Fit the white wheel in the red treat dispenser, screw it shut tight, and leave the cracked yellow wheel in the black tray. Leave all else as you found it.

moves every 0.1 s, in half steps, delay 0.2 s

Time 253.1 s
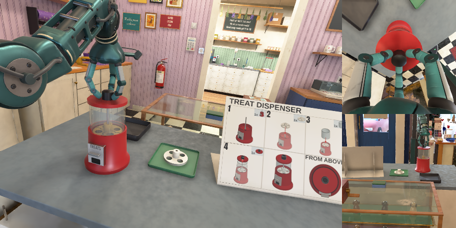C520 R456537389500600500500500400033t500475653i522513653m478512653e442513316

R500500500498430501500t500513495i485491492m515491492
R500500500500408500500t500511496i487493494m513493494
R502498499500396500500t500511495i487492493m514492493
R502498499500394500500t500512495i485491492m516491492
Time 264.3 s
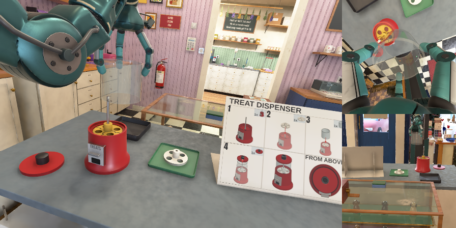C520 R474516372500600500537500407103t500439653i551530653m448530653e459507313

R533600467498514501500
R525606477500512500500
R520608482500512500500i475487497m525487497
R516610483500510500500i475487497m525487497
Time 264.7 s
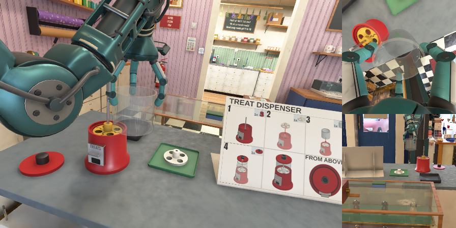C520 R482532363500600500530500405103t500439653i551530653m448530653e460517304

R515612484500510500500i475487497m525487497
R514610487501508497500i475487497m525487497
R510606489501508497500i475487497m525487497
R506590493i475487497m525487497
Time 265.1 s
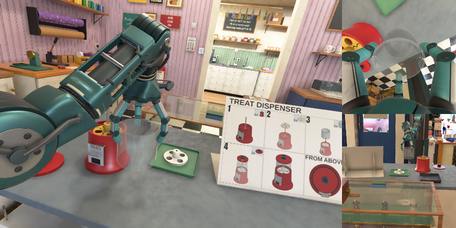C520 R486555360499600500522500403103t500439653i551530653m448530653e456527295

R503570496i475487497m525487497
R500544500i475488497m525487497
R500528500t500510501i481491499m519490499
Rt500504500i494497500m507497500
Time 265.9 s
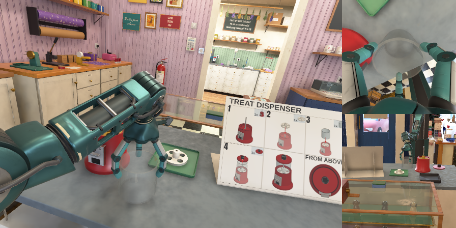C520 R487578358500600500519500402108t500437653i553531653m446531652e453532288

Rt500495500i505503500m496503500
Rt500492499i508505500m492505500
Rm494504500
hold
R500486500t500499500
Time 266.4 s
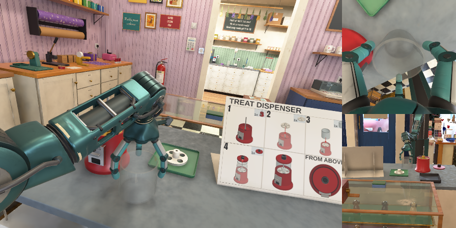C520 R487578358500600500519500402123t500430652i560535653m439535653e452532288

R500462500t500502500
R495434504t500512500i495497500m505497500
R487412510t500513500i490494500m510494500
R472408524503500496500i490494500m510494500
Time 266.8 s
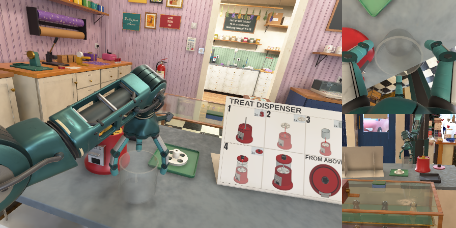C520 R487571359501600500519500402122t500432652i561535653m439535653e453531290

R455414541507500492500t500505500i490494500m510494500
R443426552508500489500i490494500m510494500
R438428556510500489500t500503500i490494500m510494500
R436430557510502489500t500506500i490494500m510494500
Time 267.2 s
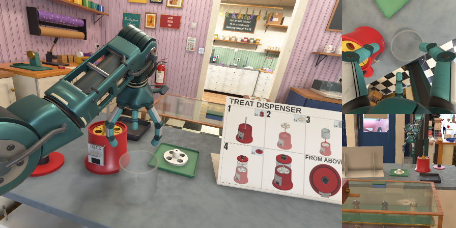C520 R479553366505600505519503402095t500443652i548528653m452528653e451528296

R436430557510502489500t500508500i490494500m510494500
R438430556510500489500t500508500i490494500m510494500
R438430556510500489500t500511500i489494500m510494500
R443436552510500489500t500512500i489494500m511494500
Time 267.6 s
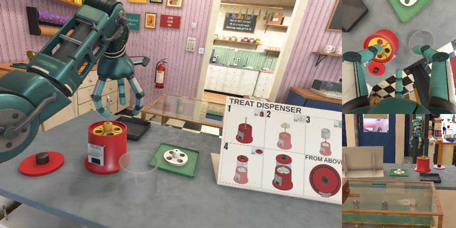C520 R467539378514598512519509402072t500451652i536521653m464521653e444524305

R449446546508500489500t500512500i495497500m505497500
R463470533507500492500t500512500i496497500m505497500
R478496519t500503499i494497498m505497498
R491512509t500512496i481489492m519489492
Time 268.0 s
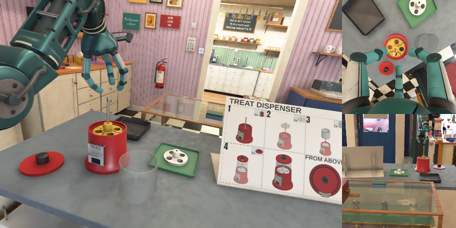C520 R456528387521596517519513403049t500465652i527516653m473516653e438518312

R499512503t500503500i499500500m501500500
Rt500508499i493496498m507496498
R500504500t500498502i509505504m491505504
R500502500
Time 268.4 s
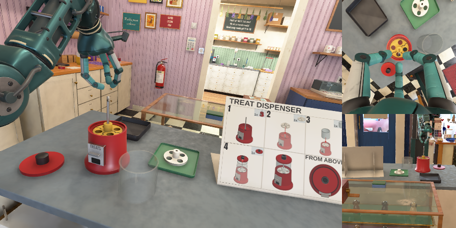C520 R455530389521596518519514403030t500472651i518510650m482510650e437519311

Ri507504502
hold
R502516499
R500544500
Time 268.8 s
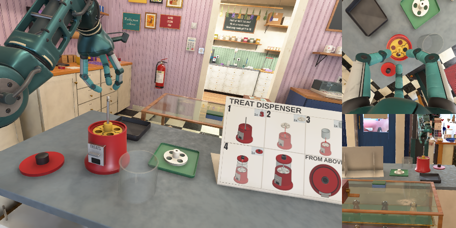C520 R455530389521596518519514403040t500471652i524514652m476514652e437519311

R500578500
R500602500
R500610500
R500604500m501500500
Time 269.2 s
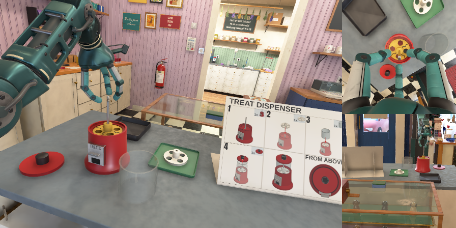C520 R455541389521596518519514403041t500471652i525514652m475514652e436523308

R500582500t500505500i496498500m504497500
R499556498t500509500
R500528500t500504500i496498500m504497500
R500510500t500504500i496498500m505497500
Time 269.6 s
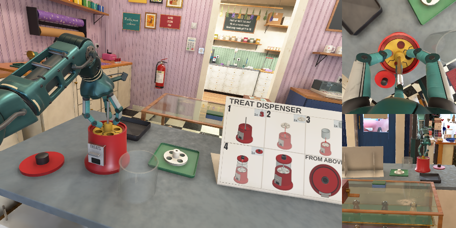C520 R455561389521596518519514403034t500475652i523513652m478513653e434530300

R500502500t500503500i496498500
Rt500503499i496498498m504498498
Rt500509496i488493494m513493493
Rt500509496i488493494
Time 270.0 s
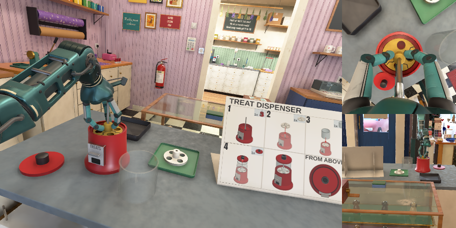C520 R455563389521596518519514403026t500479652i519511652m481511653e434530299

Rt500507497i490494496m510494495
R500486500t500510496i487493494m514492493
R500468500t500510495i487492493
R501440502
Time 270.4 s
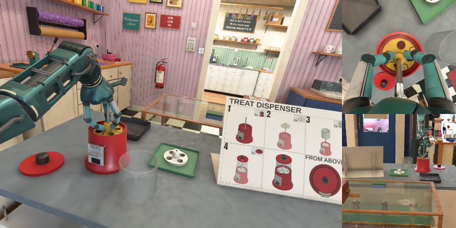C520 R455562388521596518519514403022t500481651i517510651m483510651e434530299

R500412500
R500392500t500511495i486492492m515491492
R500386500t500513494i483490491m518490490
R504388500t500514493i482490490m519489489
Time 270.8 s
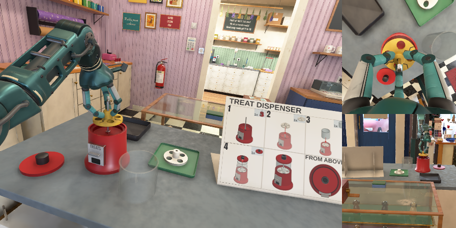C520 R455546388521596518520514403022t500481651i517510651m483510651e435526304

R511394499
R532418494498506501500m518489489
R559448485498514501500
R587476479500520500500
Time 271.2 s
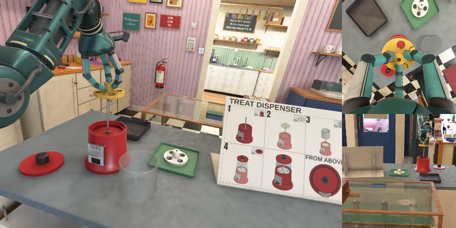C520 R457527388521596518519514403021t500481651i517510651m484509651e437519311

R603490475500524500500
R611498474499524498500
R613500473499524498500
R613500473500524500500
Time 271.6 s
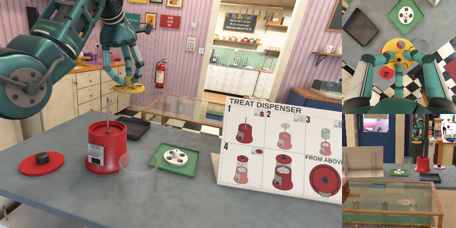C520 R477523383524596514503514401021t500481651i517510651m484509651e448514312

R611498474500524500500
R611496474500524500500
R611498474499524498500
R611498474501524497500
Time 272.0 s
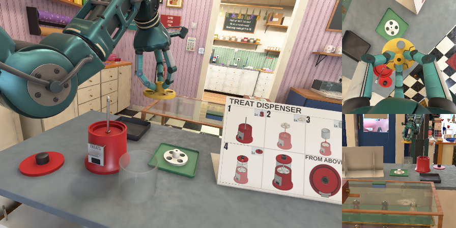C520 R501523378525596509486513402021t500481651i517510651m484509651e459511310

R610498475501524497500i483489490m517489490
R595498477502520499500i483489490m517489490
R573498481500516500500i483489490m517489490
R541500489i483489490m517489489
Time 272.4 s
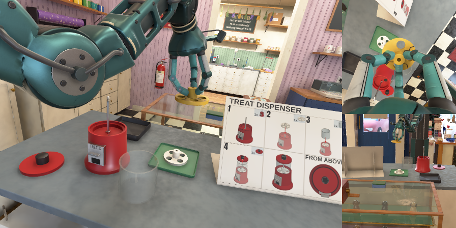C520 R523522372527596505471513405021t500481651i517510651m484509651e469505308

R516498497501504497500i483489490m517488490
Ri483489490m517488490
Ri483489490m517488490
Ri483489490m517488490
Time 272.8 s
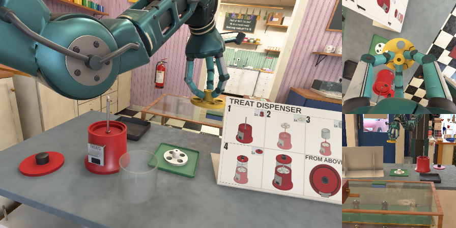C520 R528522371528596504466514407021t500481651i517510651m484509651e471503308

Ri483489490m517488490
Ri483489490m517488490 B501500501
Ri483489490m517488490 B503500508
Ri483489490m517488490 B507500520
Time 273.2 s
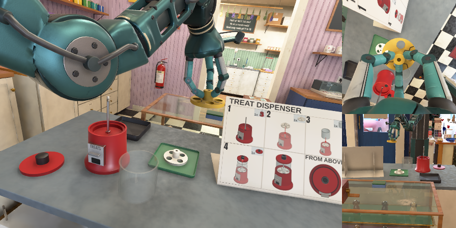C520 R528522371528596504467514407021t500481651i517510651m484509651e471503308

Ri484489490m517488490 B512500536
R496502506i484489490m517488490 B518501551
Ri484489490m517488490 B522501563
R494502507i484489490m517488489 B525502572
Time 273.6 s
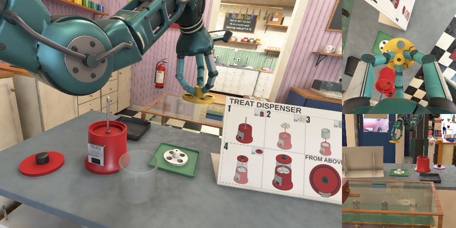C520 R518522383527596507474514404021t500481651i517510651m484509651e466503316

Ri484489490m517488489 B527502578
Ri484489490m517488489 B529502583
Rt500515493i484489490m517488489 B530503584
Ri483488490m517488489 B529503584
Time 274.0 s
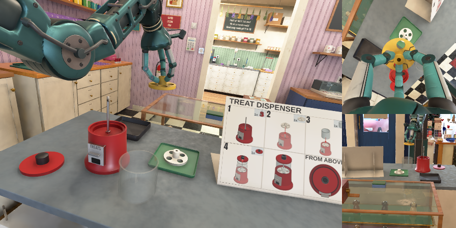C520 R487522412525596512494514401021t500481651i517510651m484509651e450503335

Ri483488490m517487489 B527503578
Ri484488490m517487489 B524502568
Ri484489491m517487490 B522502558
Ri484489491m517488490 B517501546
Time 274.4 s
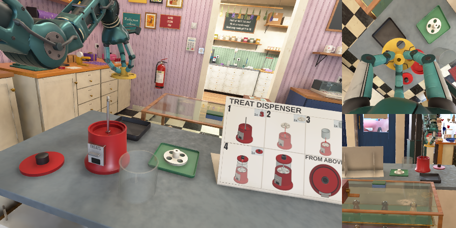C520 R452523432523596517514514402021t500481651i517510651m484509651e434503347

Ri484489491m516488490 B512501532
R505498497t500514493i484489491m516488490 B506501517
Ri484489491m516488490
R507498497i485489491m516488490
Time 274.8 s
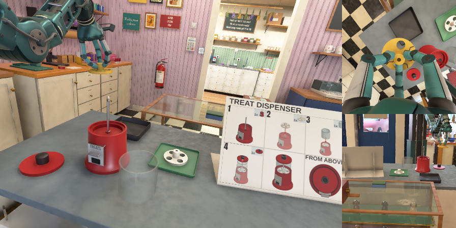C520 R429522441521596519526514404021t500481651i517510651m484509651e418503356

Ri485489491m516488490
Ri485489491m516488490
Ri485489491m516487490
Ri484489491m516487490
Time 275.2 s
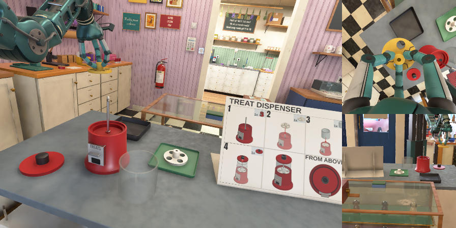C520 R430522440520596520526514404021t500481651i517510651m484509651e419503356

Ri485488491m516487490
Ri485488491m516487490
Ri485488491m516487490
Ri485488491m516487490
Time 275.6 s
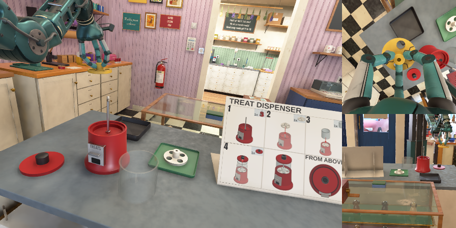C520 R430522440520596519526514404021t500481651i517510651m484509651e419503355

Ri485488491m516487490 B500500500
R500506500i485488491m515487490
R500516500i485488491m515487490e500516500
R500528500i485488491m515487490e500530500
R500538500i485488491m515487490e501540502
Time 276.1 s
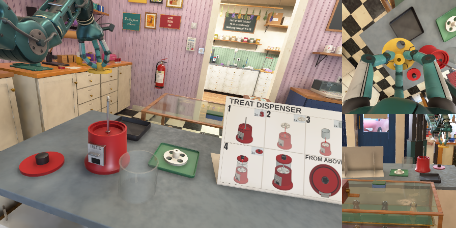C520 R430523440520596520526514404021t500481651i517510651m484509651e419504355

R500546500i485488491m516487490e500546500
R500556500i485488491m515487490e498552496
R499556498i485488491m515487490e498550496
R499544498i485488491m515487490e499544498
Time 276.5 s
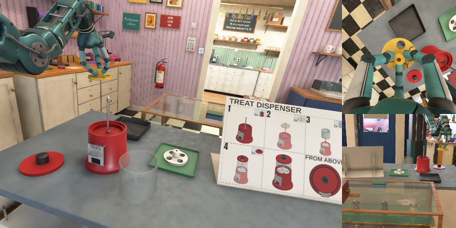C520 R430532440520596519526514404021t500481651i517510651m484509651e419514355

R500540500i485488491m515487490e500542500
R500540500i485488491m515487490e501542502
R500542500i485488491m515487490e500542500
R500538500i485488491m515487490e500540500
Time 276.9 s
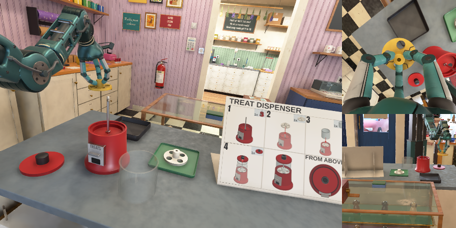C520 R430540440520596520526514404021t500481651i517510651m484509651e419521355

R500542500i485488491m515487490e500542500
R500540500i485488491m515487490e500542500
R500542500i485488491m515486490e500542500
R500538500i485488491m515486490e500540500
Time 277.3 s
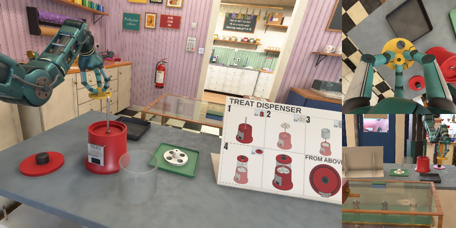C520 R430550440520596520526514404021t500481651i517510651m484509651e419532355

R500540500i485488491m515486490e500542500
R500542500i485488491m515486490e500544500
R500544500i485488491m515486490e500544500
R499542498i485488491m515486490e500544500
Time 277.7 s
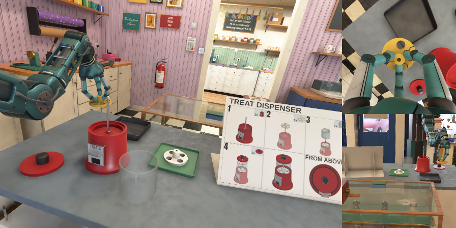C520 R430559440520596520526514404021t500481651i517510651m484509651e419540355

R499544498i485488491m515486490e500544500
R500542500i485488491m515486490e500544500
R500536500i485488491m515486490e499540503
R500522500i485488491m515486490e500530504
